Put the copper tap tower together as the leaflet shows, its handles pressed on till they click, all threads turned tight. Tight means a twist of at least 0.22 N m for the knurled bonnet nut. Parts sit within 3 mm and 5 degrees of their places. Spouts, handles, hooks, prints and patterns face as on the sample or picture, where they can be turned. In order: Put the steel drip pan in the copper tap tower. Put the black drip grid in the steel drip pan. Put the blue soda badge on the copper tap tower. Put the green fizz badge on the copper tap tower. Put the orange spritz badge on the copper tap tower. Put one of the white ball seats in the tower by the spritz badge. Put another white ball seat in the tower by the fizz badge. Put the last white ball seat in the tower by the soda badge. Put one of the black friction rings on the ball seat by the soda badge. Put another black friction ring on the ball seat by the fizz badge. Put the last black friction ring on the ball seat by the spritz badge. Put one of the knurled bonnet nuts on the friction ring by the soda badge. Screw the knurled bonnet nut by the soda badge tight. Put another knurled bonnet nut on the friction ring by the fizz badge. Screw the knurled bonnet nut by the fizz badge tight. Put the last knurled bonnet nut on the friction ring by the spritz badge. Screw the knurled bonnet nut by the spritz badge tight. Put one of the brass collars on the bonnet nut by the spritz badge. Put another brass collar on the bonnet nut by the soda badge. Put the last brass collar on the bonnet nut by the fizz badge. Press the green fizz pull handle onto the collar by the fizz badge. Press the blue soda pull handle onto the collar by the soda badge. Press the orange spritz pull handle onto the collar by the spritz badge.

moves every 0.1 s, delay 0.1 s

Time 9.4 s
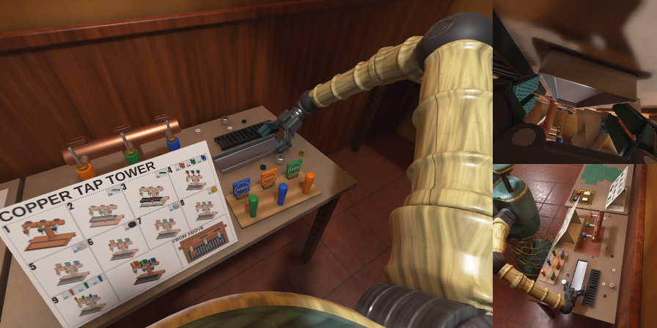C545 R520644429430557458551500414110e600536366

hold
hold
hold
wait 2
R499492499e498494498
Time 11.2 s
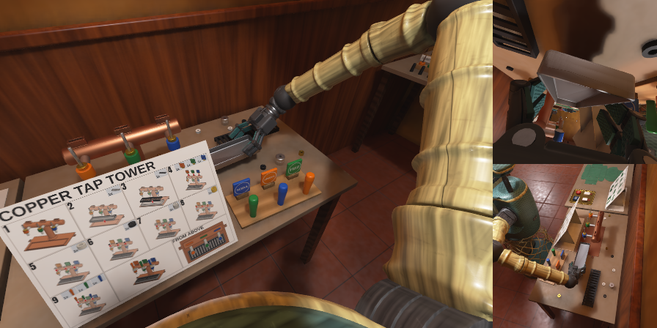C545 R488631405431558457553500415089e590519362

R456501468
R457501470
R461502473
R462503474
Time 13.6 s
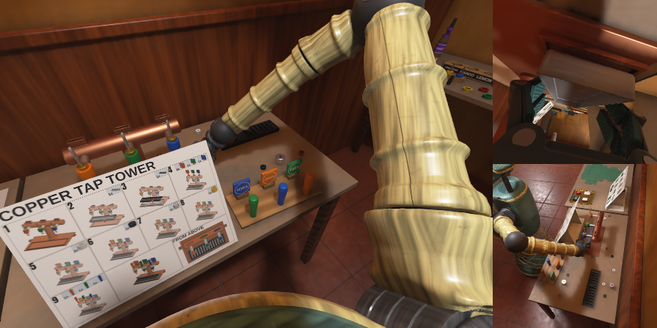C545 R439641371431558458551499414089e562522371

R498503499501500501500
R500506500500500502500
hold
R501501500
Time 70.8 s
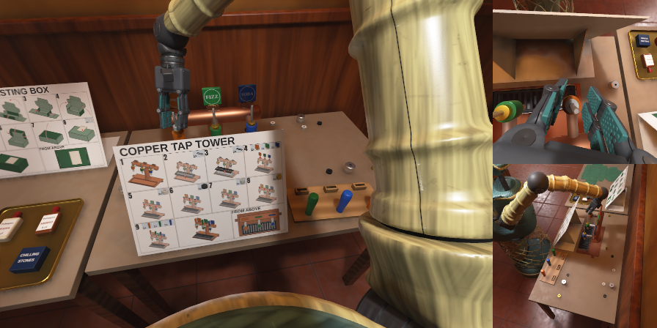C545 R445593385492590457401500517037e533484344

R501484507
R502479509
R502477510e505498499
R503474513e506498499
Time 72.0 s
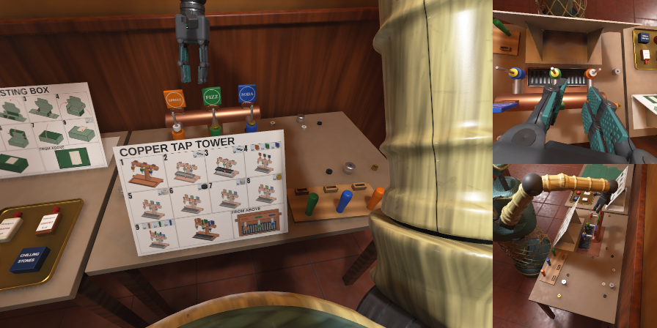C544 R463568411495594465400498509037e543483343

R528508532505497500500e513509510
R527513530505496500500e510509509
R525517527506497499500e510510509
R524521525506497499500e511510509
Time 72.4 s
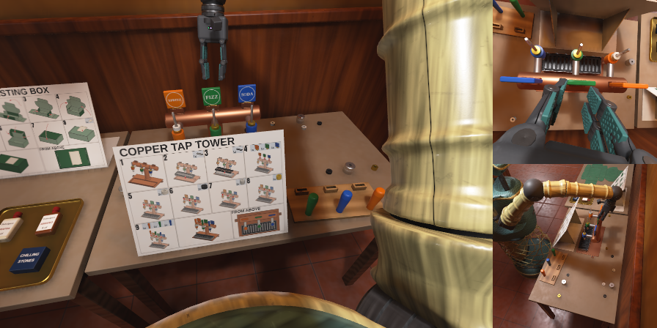C545 R475573424496596472400497504037e549487348

R525524525505497500500e511510510
R527529525505497501500
R528532525506496500500
R530534525507496500500
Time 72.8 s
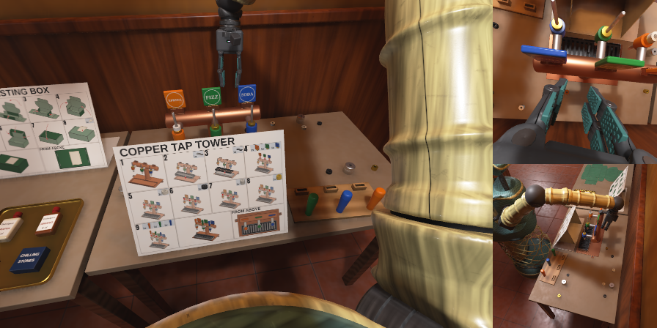C545 R487586436497598479400496499037e554493352

R530535525507497500500
R531535525506497500500
R530535524506496500500e516518512
R530535524506496500500
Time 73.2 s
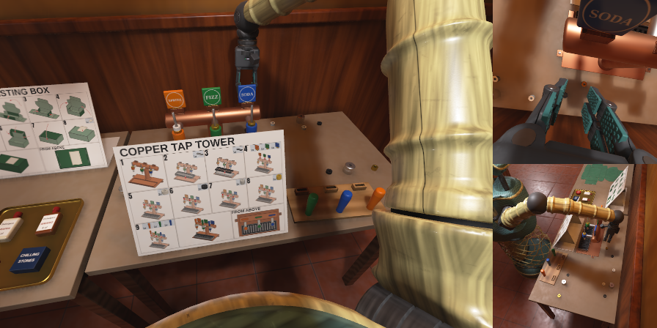C545 R500601447497599487400496493037e560500357

R531535525506497500500
R530535525506497500500
R529535524506497499500
R528533524505497499500
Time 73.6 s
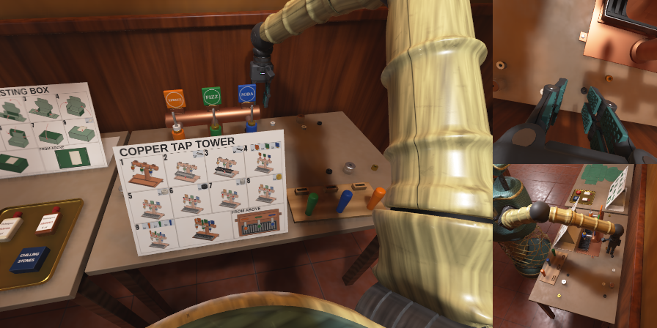C545 R513617458498600495401497488037e565508363

R527531524505497499500
R525529523504497499500e509524512
R522528522
R518529519501498499500
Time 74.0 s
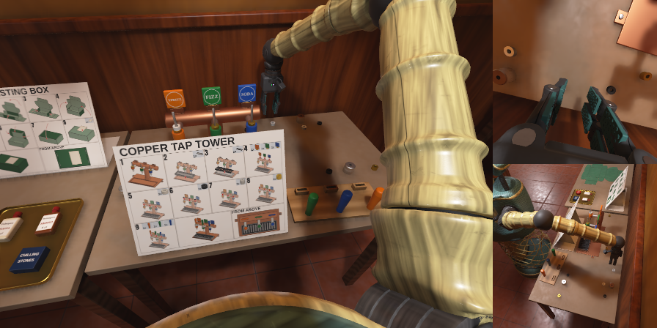C545 R524630468499600500401499484037e568519369

R513530515
R506525508
R502517503
R500507500
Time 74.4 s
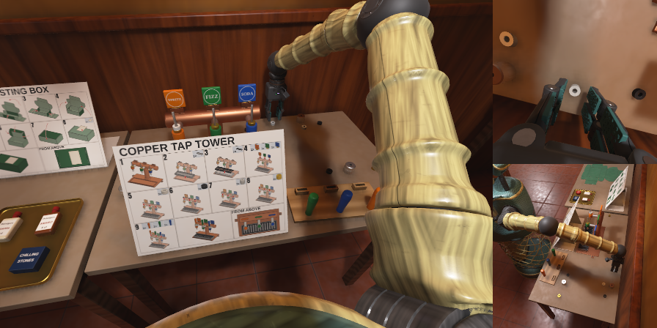C545 R528641473500600500402500482037e567527372

hold
hold
hold
R499507499
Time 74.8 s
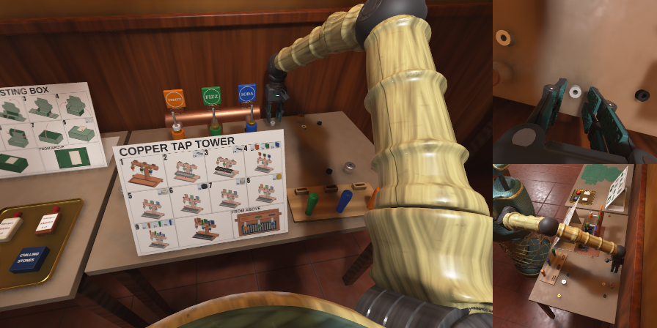C545 R528641473500600500402500482037e567527373

R499513499
R500514499
R500511500
R500506499
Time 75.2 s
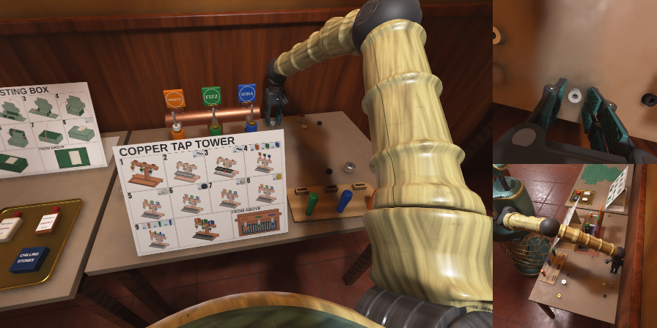C545 R528647473500600500402500482037e566530374

hold
R499499500
R499499500500500500463
hold
hold
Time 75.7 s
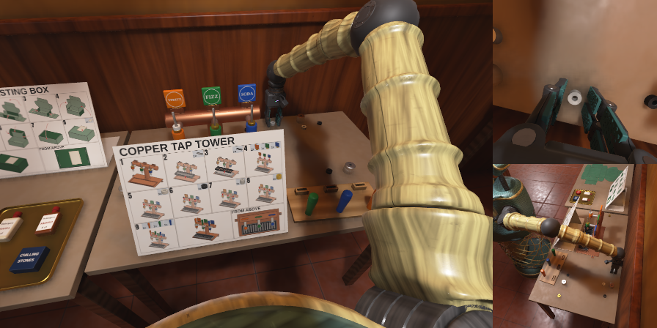C545 R528647473500600500402500482025e566530374

hold
hold
hold
R500490499
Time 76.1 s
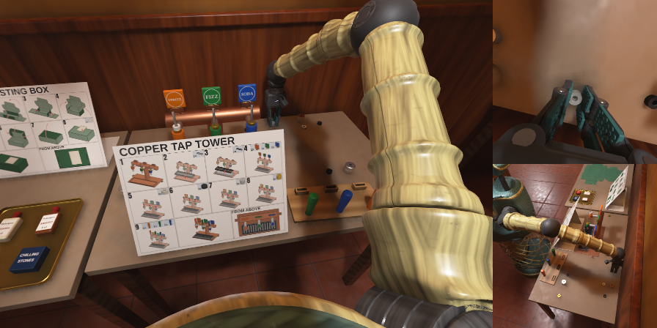C545 R528647473500600500402500482018e566530374

R499479498
R496465495e506481491
R492457490501500500500e507474488
R489456485
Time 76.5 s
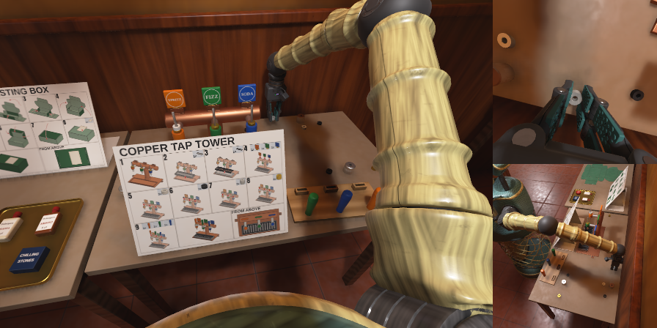C545 R526634470499600501402500482018e568522370

R485460480501500500500
R480461477
R477459474
R476457473500499499500
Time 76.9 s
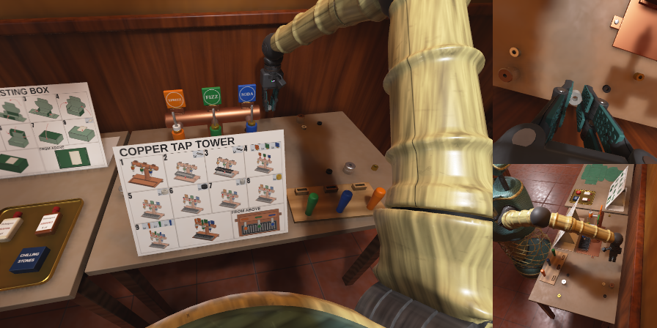C545 R519617461499600503402500482018e568507361

R475457473e496470479
R474457473499500499500e496473480
R474458473
R473458473498500500500
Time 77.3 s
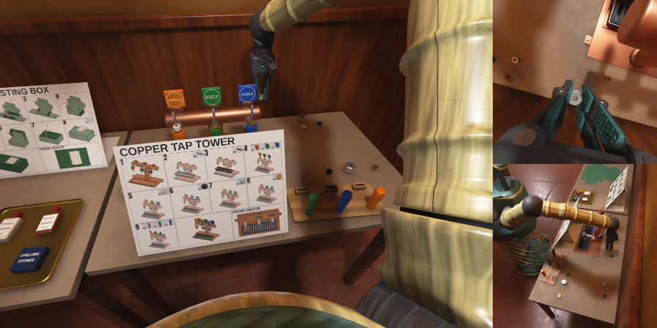C545 R508598449501600503402501482018e565494352

R473458473498499499500
R473458472
R473460471e493478479
R474463470e495481479
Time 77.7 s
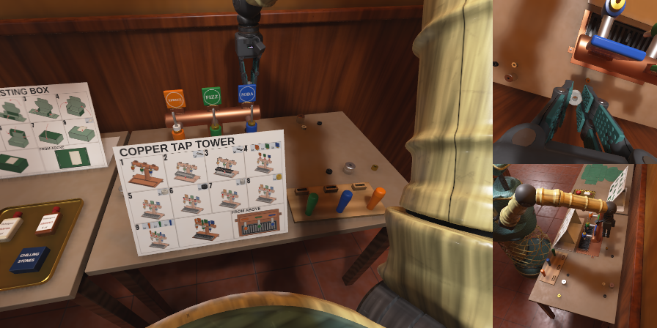C545 R497580437502600502402502481018e562483342

R475468468499500500500e494482479
R477477466
R478484464
R479492461
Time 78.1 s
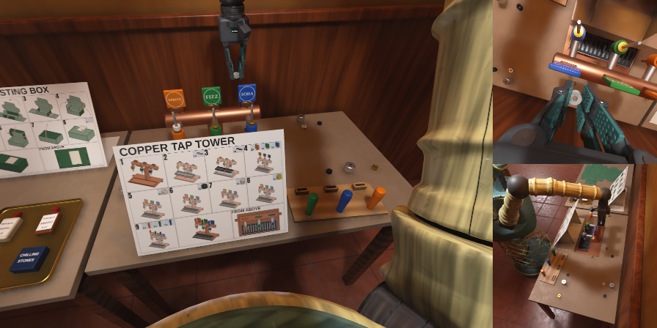C545 R487570422502600501402502481018e559474333

R479498458499500501500
R479503456e500487483
R480507457499500501500e500489484
R482511460499501502500
